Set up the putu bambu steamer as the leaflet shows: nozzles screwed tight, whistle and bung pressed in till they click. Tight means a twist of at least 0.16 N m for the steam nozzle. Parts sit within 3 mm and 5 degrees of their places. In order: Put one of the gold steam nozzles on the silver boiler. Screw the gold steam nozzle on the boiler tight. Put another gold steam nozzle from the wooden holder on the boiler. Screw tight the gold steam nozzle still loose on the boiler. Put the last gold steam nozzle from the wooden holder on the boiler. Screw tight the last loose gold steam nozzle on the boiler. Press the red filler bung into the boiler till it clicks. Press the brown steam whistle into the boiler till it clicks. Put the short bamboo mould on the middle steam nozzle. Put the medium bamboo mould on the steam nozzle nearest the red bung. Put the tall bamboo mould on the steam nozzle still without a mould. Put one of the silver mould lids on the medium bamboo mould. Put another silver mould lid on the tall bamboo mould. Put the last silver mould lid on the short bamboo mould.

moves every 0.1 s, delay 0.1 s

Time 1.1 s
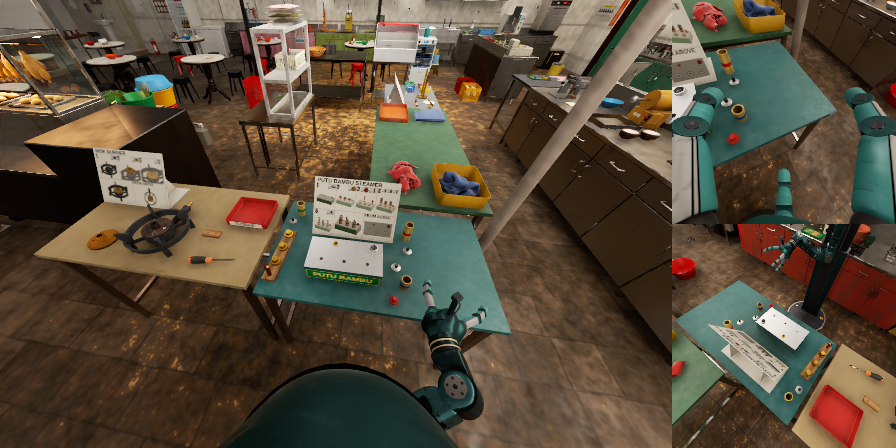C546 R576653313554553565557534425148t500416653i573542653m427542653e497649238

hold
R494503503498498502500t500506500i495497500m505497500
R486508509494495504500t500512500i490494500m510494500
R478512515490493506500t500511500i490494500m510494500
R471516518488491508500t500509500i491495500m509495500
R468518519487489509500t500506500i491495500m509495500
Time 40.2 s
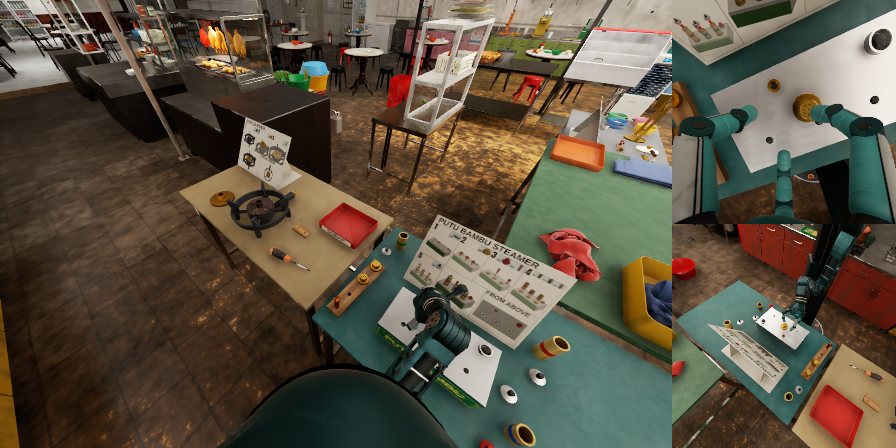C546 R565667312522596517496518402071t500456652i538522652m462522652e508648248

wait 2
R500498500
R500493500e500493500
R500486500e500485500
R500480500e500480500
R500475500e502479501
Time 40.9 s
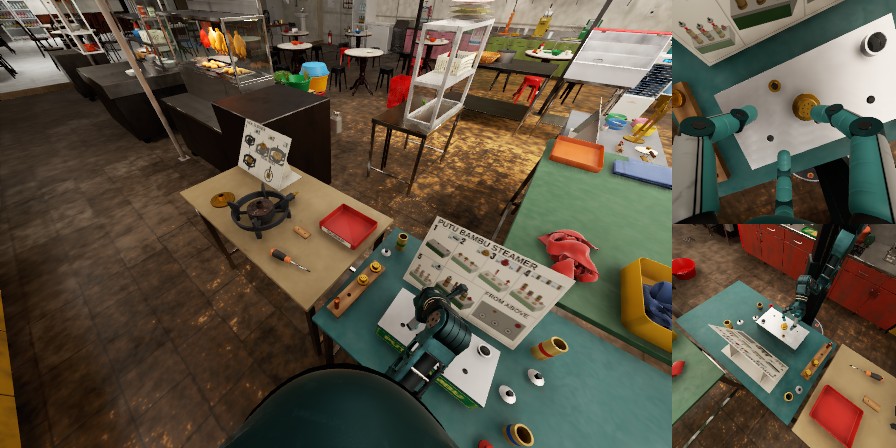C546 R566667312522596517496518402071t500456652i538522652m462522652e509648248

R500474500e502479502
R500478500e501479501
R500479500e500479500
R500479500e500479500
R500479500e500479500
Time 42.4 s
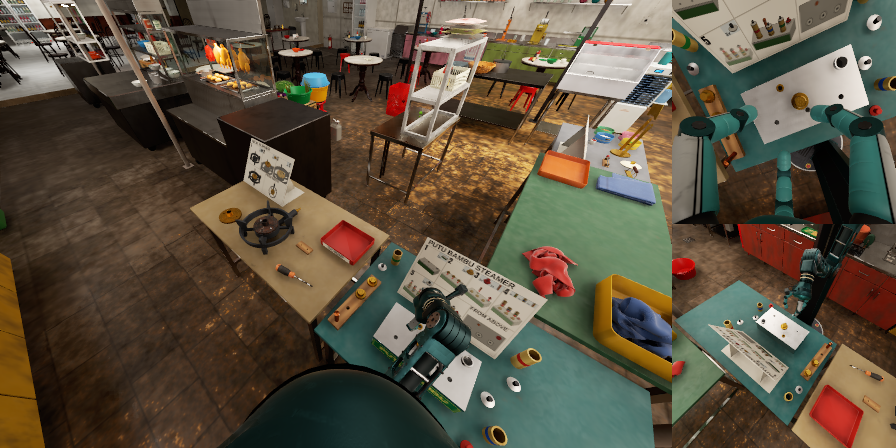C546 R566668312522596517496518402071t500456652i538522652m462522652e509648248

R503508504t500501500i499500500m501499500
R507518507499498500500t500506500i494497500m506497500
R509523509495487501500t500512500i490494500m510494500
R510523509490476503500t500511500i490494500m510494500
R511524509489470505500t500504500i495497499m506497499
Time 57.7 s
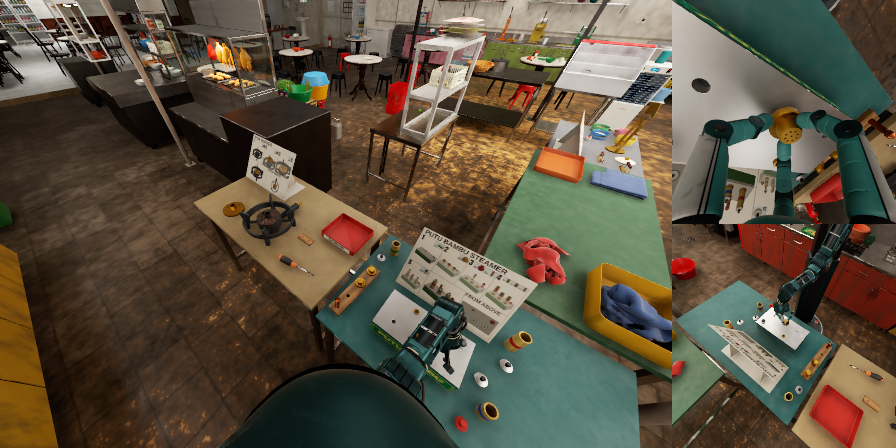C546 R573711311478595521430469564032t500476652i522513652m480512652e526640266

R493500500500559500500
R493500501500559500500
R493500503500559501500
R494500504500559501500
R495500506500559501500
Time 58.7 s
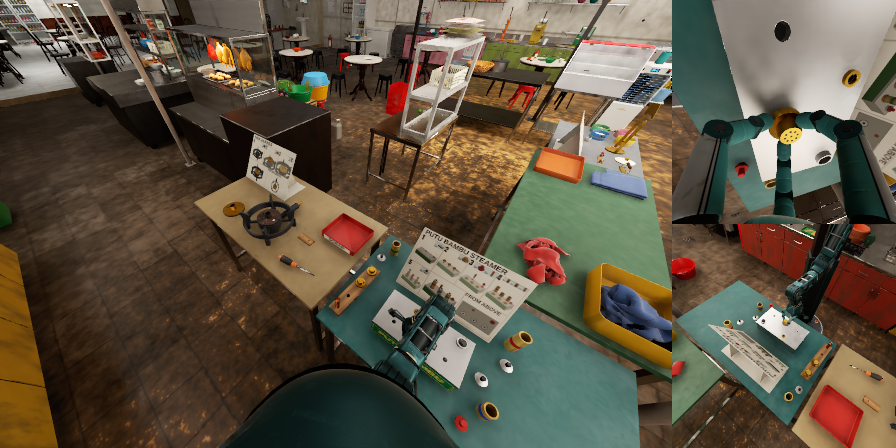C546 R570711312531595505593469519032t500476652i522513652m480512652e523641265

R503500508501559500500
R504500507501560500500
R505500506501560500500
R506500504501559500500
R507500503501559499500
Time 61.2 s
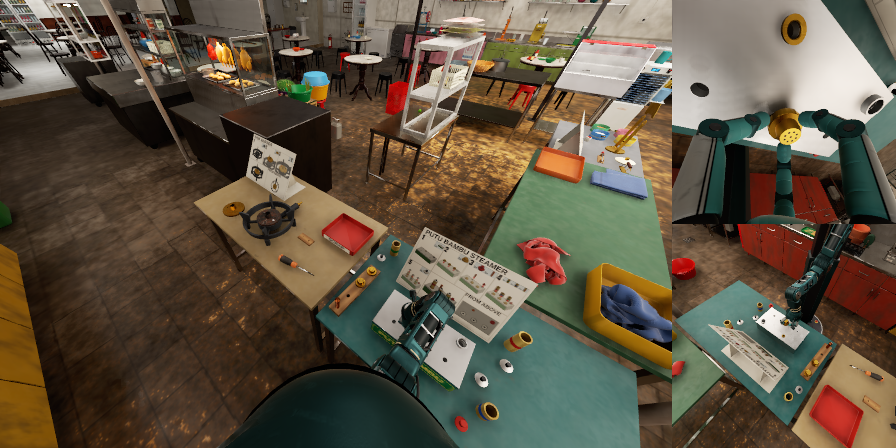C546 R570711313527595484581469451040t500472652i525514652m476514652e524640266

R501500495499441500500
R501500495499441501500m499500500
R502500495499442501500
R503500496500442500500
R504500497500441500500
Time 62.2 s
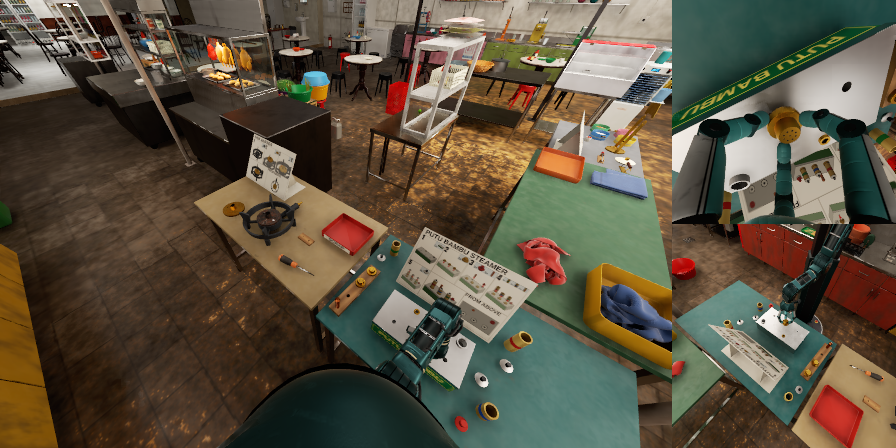C546 R572711310498595531495469595042t500471653i525515652m475515652e525641264

R504500503500441500500
R504500504500441499500
R503500505500441499500
R501499505500442499500
R500499505500442499500
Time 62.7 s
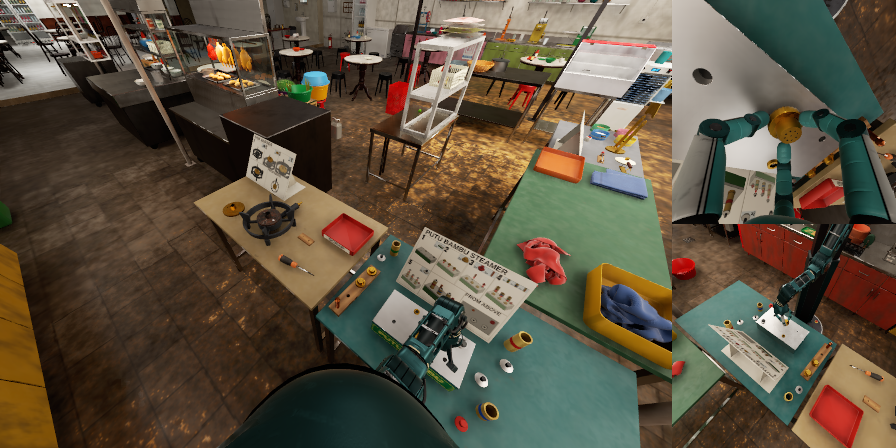C546 R574712312471595513414468539042t500471653i525515652m475515652e528639267

R499500505500442500500
R499500505500445500500
R500500503501465499500
hold
hold
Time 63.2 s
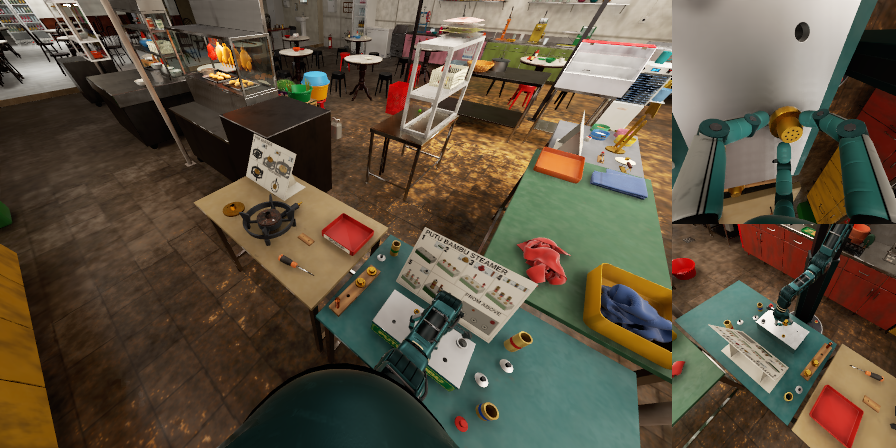C546 R574711314473595485418469453042t500471653i525515652m475515652e528638269

hold
hold
Rt500503500i498499500m502499500
R500500500499502500500t500506500i496498500m504498500
R500500499499504500500
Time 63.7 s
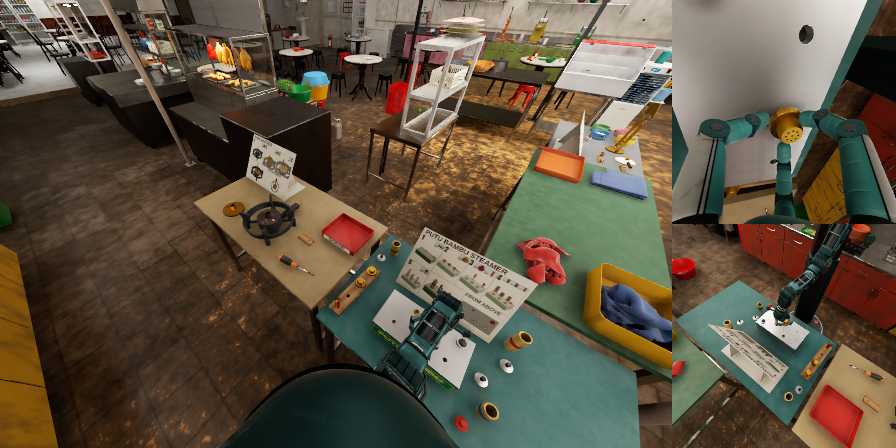C546 R574711313473595485418469452040t500473653i525514652m475514652e528638269

R500500499500508500500i496498500m504498500
R500500497500527500500t500503499i497498499m502499499
R500501495500548501500t500505497i493496497m505497497
R499501494500558500500t500506497i492495496m506496497
R498500494500560500500t500507497i491495496m506496497
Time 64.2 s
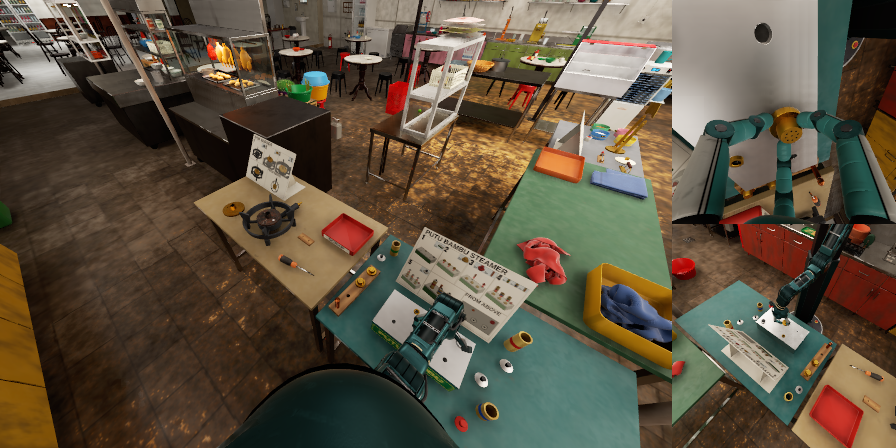C546 R574711312469595500405469498032t500476652i523513652m479512651e528638268

R497500495500560500500t500508497i490494495m507496497
R496500496500560500500t500509497i488493495m508495497
R494500497499560500500t500509496
R493500498499560501500
R493500500500559501500
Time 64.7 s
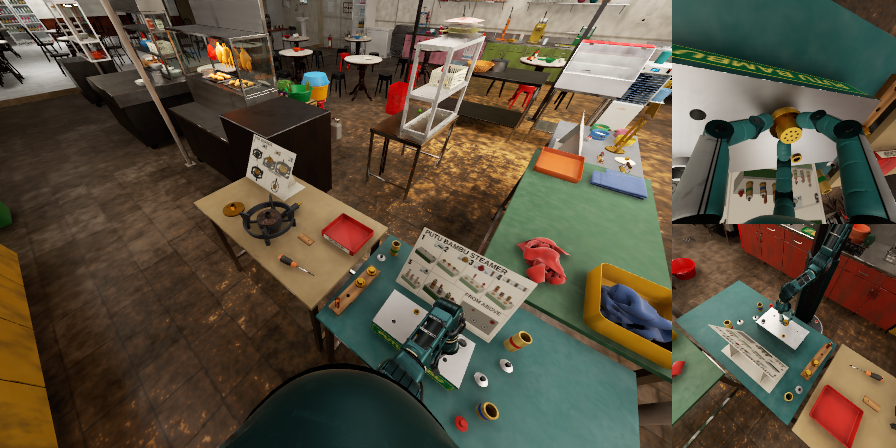C546 R573712310486595528455469584032t500477652i522513652m480512651e526640265

R493500501500559501500
R493500503500560500500
R493500505500560500500
R495500506500560501500
R496500507501559501500
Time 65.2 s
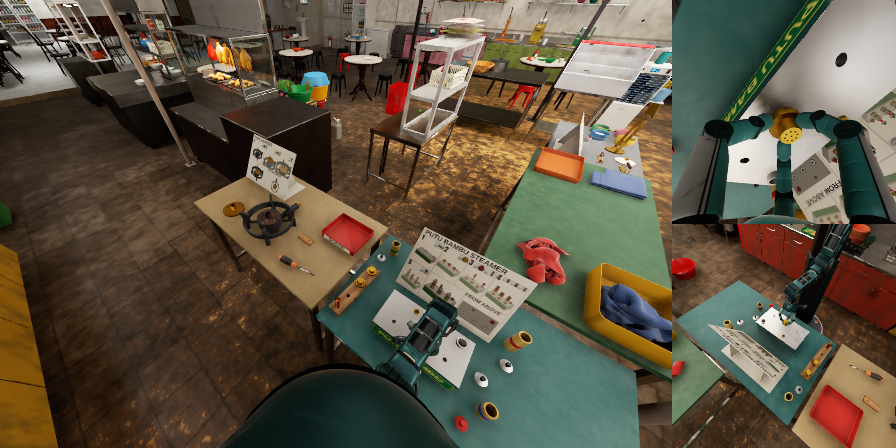C546 R571712310519595525555469578031t500477652i522513652m480512652e523641264

R497500508501559501500
R499500508501560500500
R500500509501560500500
R502500508501560500500
R503500508501560500500
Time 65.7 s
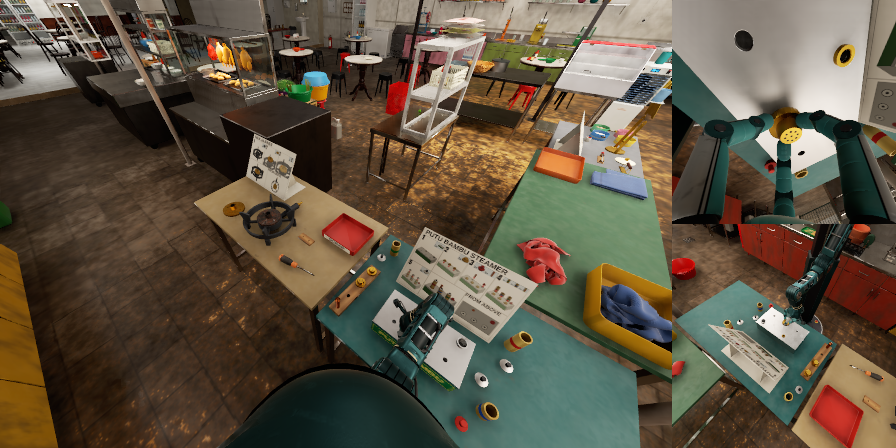C546 R570712312531595494594468486031t500477652i522513652m480512652e524641266

R504500507501560500500
R506500506502559500500
R506500504502559500500i489493495m509495496
R507500503501559499500
R507500501500560499500
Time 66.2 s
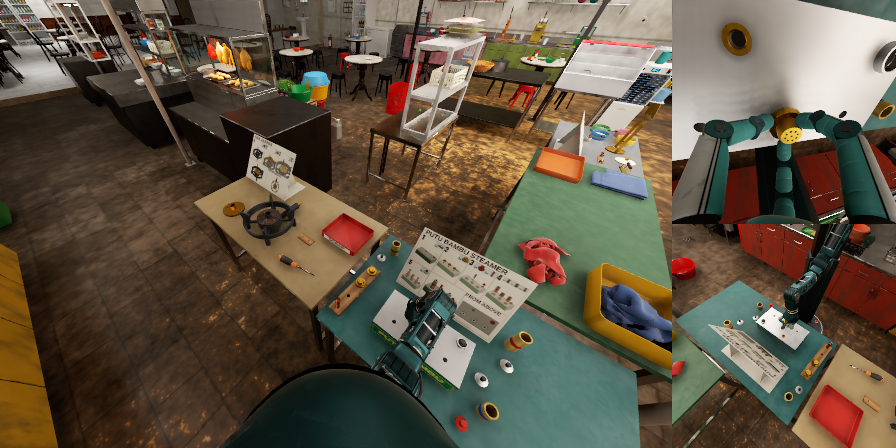C546 R571712314509595470530469410031t500477651i522512652m480512652e526639269

R507500500500560499500
R506500499501555499500
R504500499501534499500
R501500500500513500500
hold
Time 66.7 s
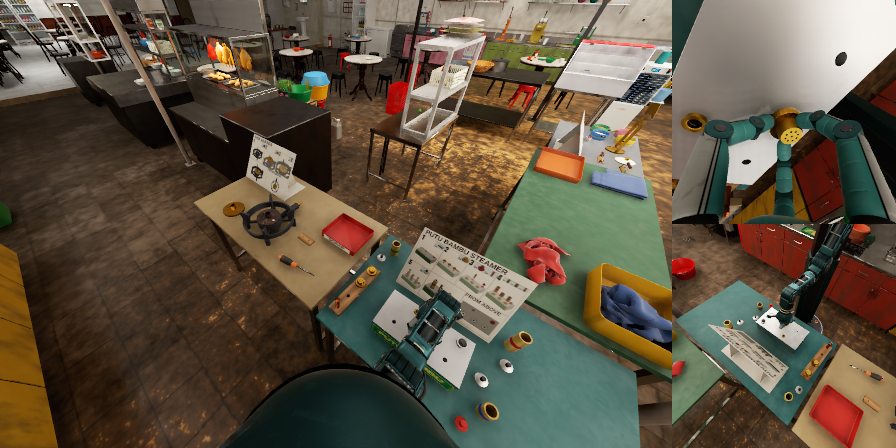C546 R573712314484595474451469419031t500478651i521512652m479512652e528638269

hold
R500500500500498500500t500504499i493495497m506497498
R500500500500496500500t500501500i497498499m502499499
R499500500500492500500t500499500i501500500m499500500
R498500501500484500500t500499500i501501500
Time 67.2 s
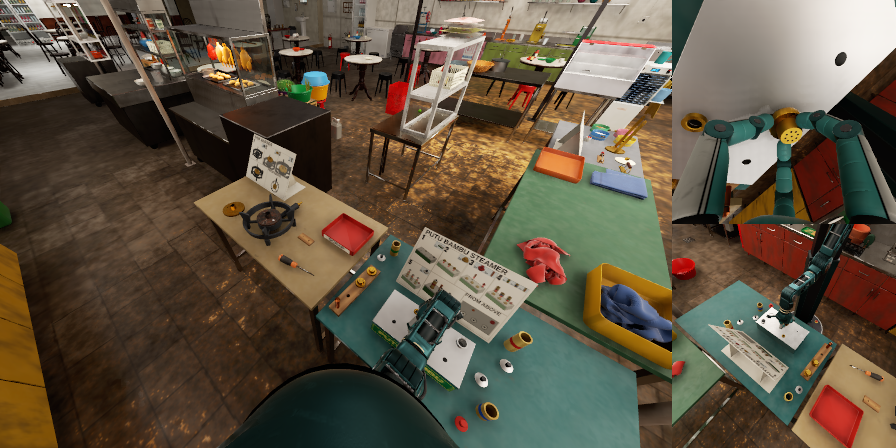C546 R573712314485595473453469417032t500477652i522513652m479512652e528638269

R496501501500466500500t500498500i502501500m499501500
R495500500500450500500t500498500m498501500
R494500499500443500500
R494500499500441500500
R495500498500441500500t500499500
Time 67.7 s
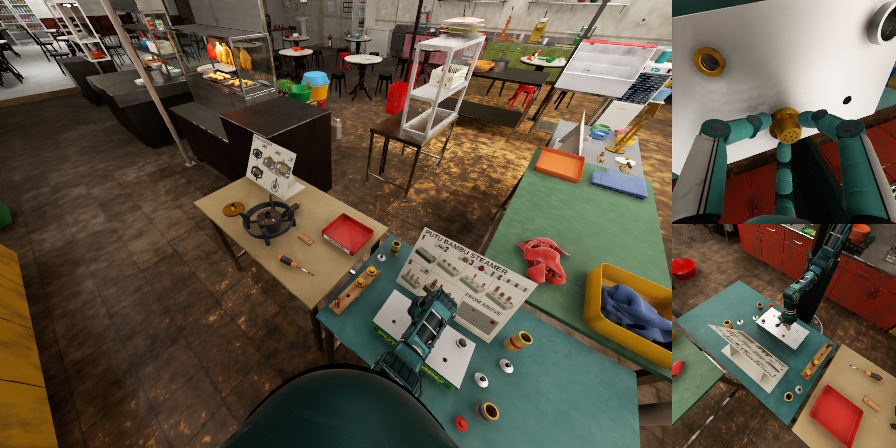C546 R571712314508595470524469408037t500474652i524514652m476514652e526639269

R496500497500441500500
R497500496500442501500t500498500i501500500m499500500
R497501495499442501500
R499500495500441500500t500498501m499501500
R500500495500441500500
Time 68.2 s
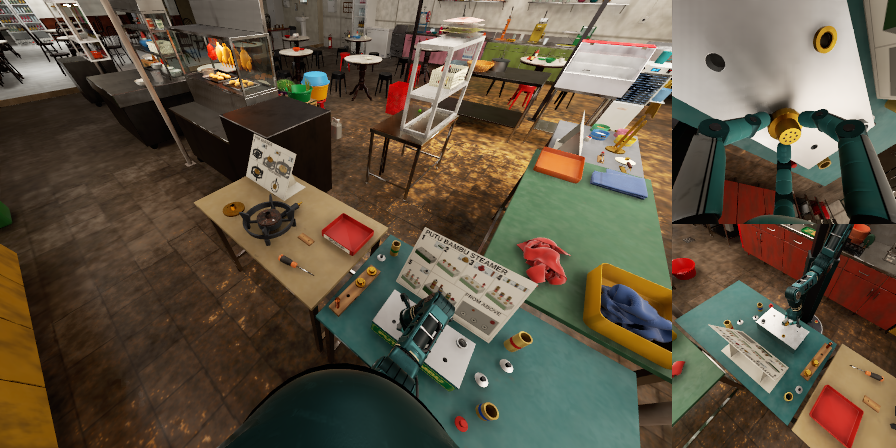C546 R570712313530595493593469479039t500472652i525514652m476514652e524640266

R501500495499442500500
R502500495499442500500
R503500496500441500500
R504500497500441500500
R505500498499441500500
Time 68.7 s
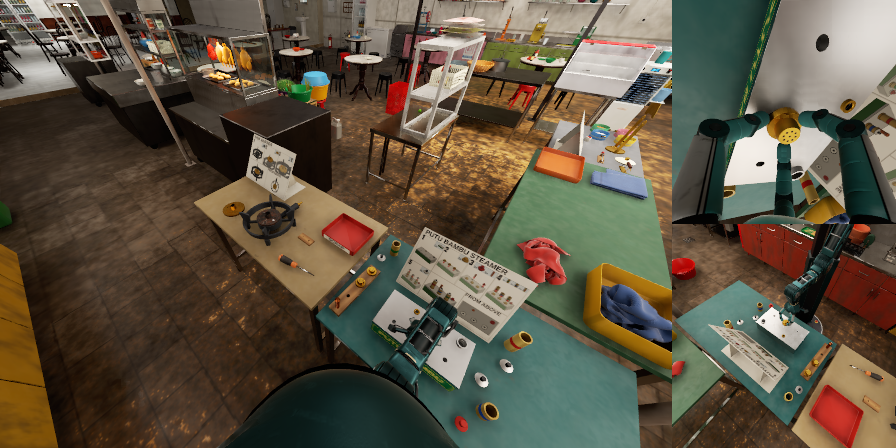C546 R571712311520595524562468572041t500471653i525514652m475514652e523641264

R505500499499442500500
R505500500500442500500
R505500501500441500500
R504500502500441499500
R504499503500441499500
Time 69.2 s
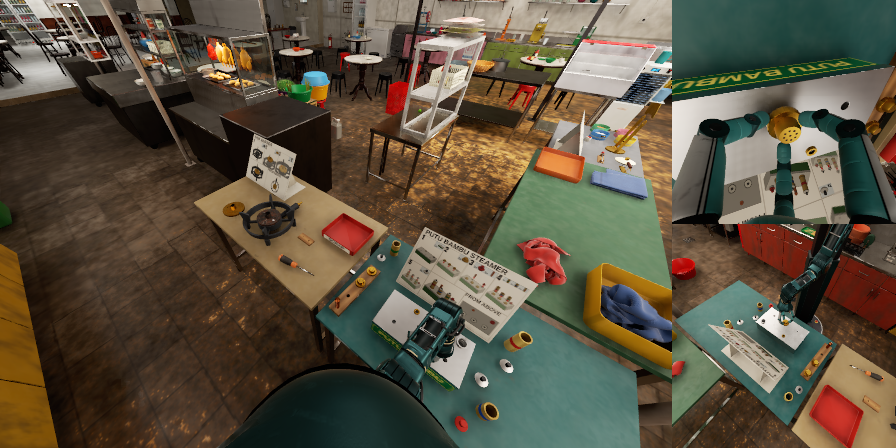C546 R573712311488595529465469588041t500471653i525514652m475514652e526640265

R503499504500441499500
R502500504500442500500
R501500505500442500500
R501500506500441499500
R500500505500441499500
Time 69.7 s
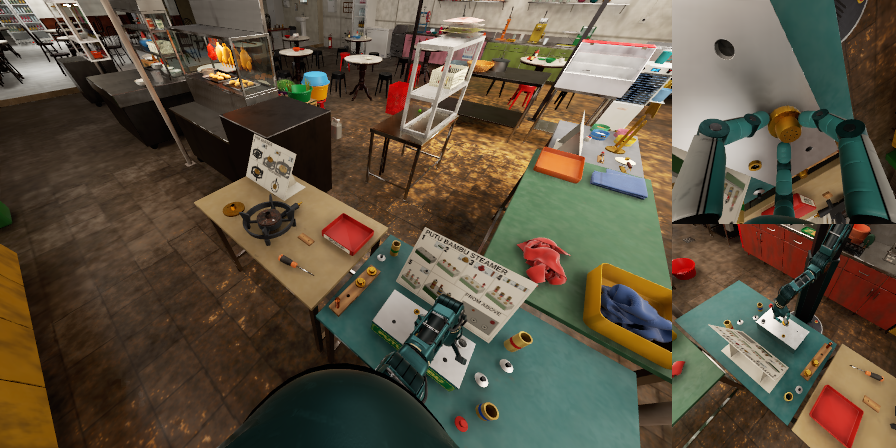C546 R574712312468595503406468510041t500471653i525514652m475514652e528638267

R499500504500446500500
R499499503501466500500
R500500501501487499500
hold
hold
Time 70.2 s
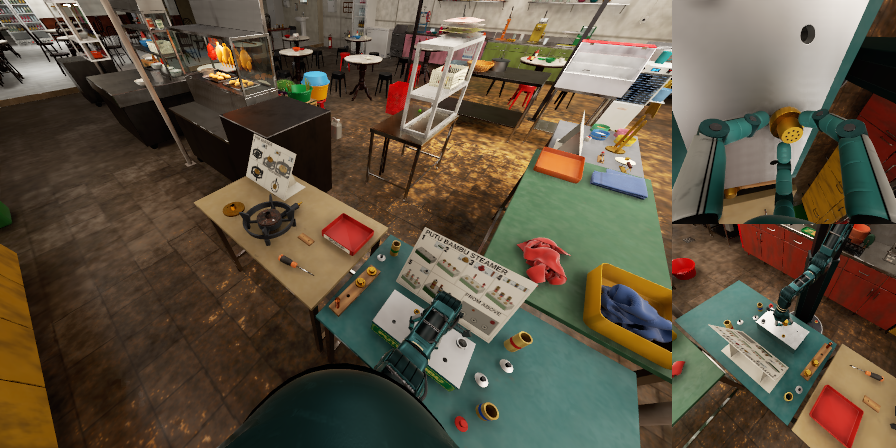C546 R574712313474595484418469451041t500471653i525514652m475514652e528638269

R500500499500502501500t500503500i498499500m502499500
R500500499500503501500t500505500i496498500m503498500
R500500500500503500500t500505500i496498500
R500500499500508500500i496498500m503498500
R500500497500527500500t500502499i497498499
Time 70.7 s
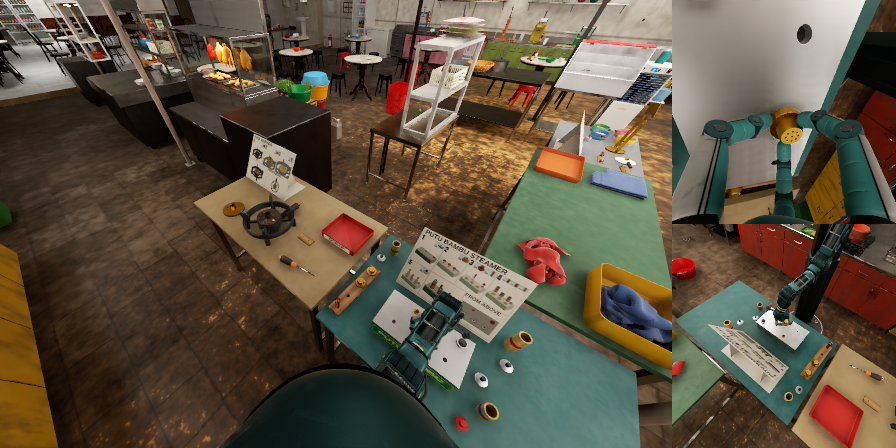C546 R574712313473595485416469455035t500475653i523513653m478513652e528638269

R500500495500548500500t500505498i493496497m505497498
R499500494500558500500t500507496i490494495m508495496
R498500494500560500500t500508497i489494495m509495496
R497500495499560500500t500509497i488493495m509495496
R496500496499560500500t500509497i488493495m510494496
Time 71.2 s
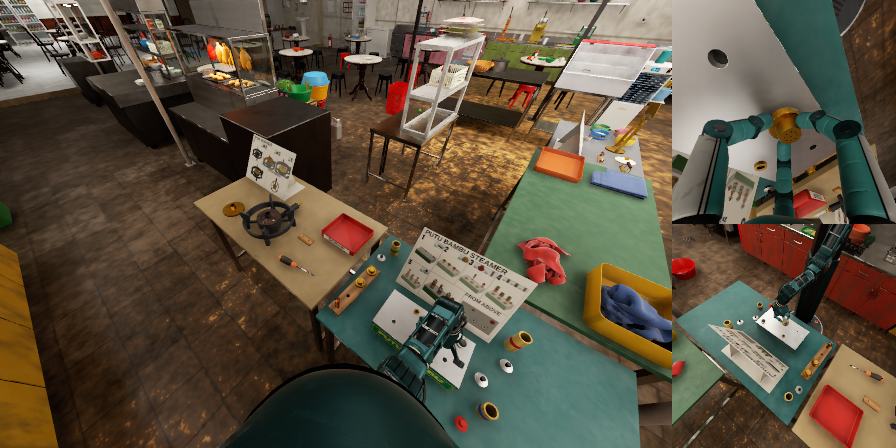C546 R573712311472595513413469538032t500476652i522513652m479512652e527639266

R495500497500560500500
R494500498500560500500
R494500500500560501500
R493500502500560501500
R494500503500560501500
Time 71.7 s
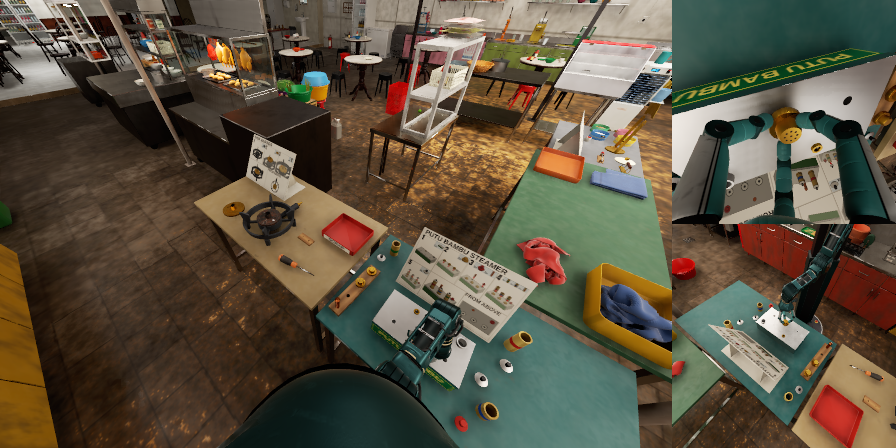C546 R572712310499595531495469595032t500476652i522513652m479512652e525641264

R494500504500560501500
R495500506500560500500
R496500507500559500500
R497500507501559501500
R499500508501560501500
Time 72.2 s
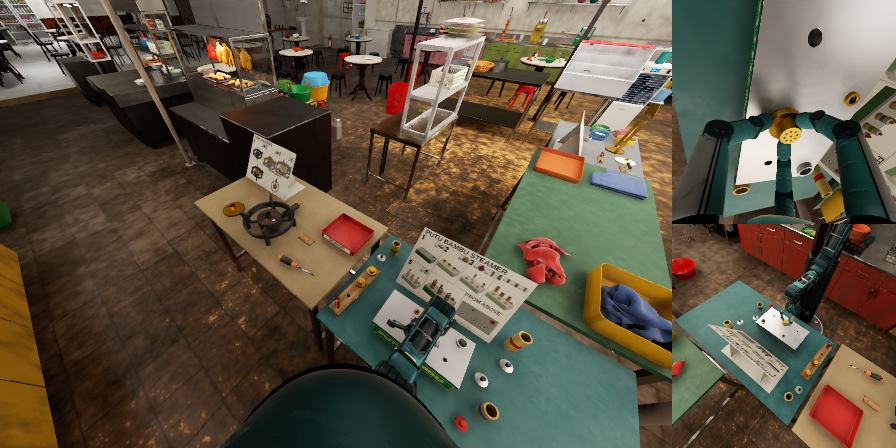C546 R570712311528595515582469547032t500476652i522512652m479512652e523641265

R500500508501560500500
R501501508501560500500
R503500507501560500500
R504500506501559500500
R505500505501559500500
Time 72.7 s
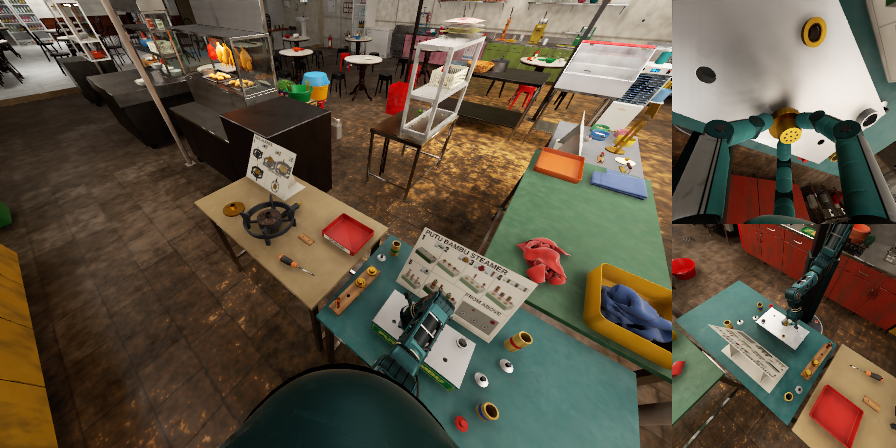C546 R570712313526595482579469447031t500476652i521512652m479512652e525640267

R506500504501560500500
R506500503500560500500
R506500501500559499500
R506500500500559499500
R506500499501555499500
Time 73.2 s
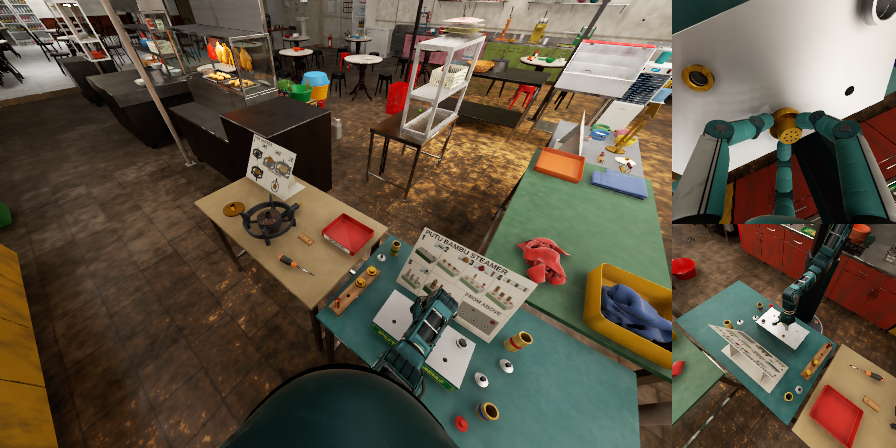C546 R572712314496595469488468406031t500477652i521512652m479512652e527638269

R503500499501535499500
R501500500
R500500501500502500500i489493495m511493495
Rt500505498i493495497m507496496
Ri492495496m507495496
R500500500t500504498i493496497m506496497
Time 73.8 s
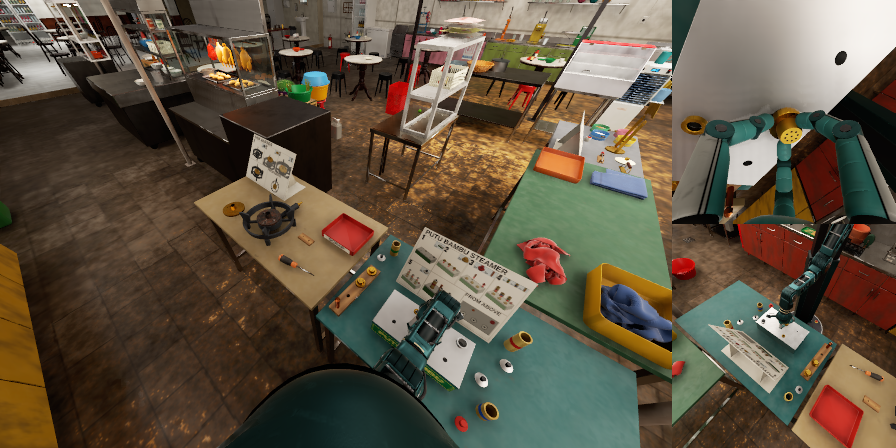C546 R573712314484595474450469419031t500477652i522512652m479512652e528638269

R499500499503499498500t500501499i497498499m502499499
R498500498508494496500t500499500i501500500m500500501
R496499496513478495500m499501500
R495499494516460495500t500498500i501500500
R496499493516452497500
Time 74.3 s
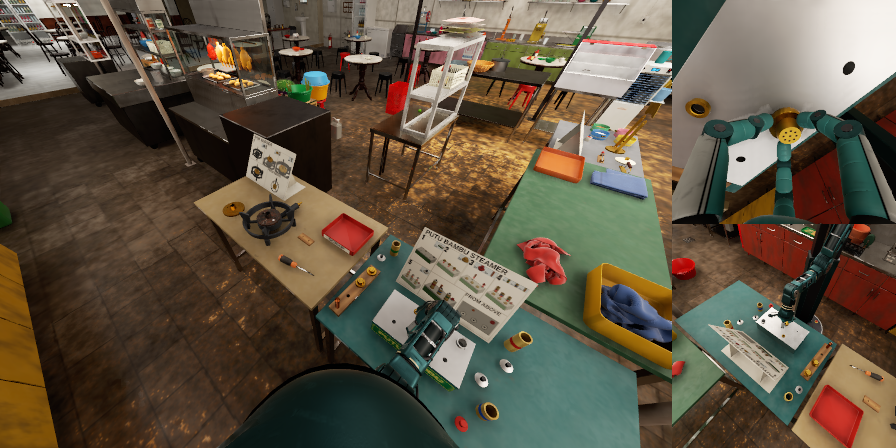C546 R572712313494599485468484407034t500476652i523513652m478513652e523642263

R499499495513450499500
R501499498508450501500
R501500501503450501500t500499501
R501500501500450501500m499500501
R500500501500453501500t500499501
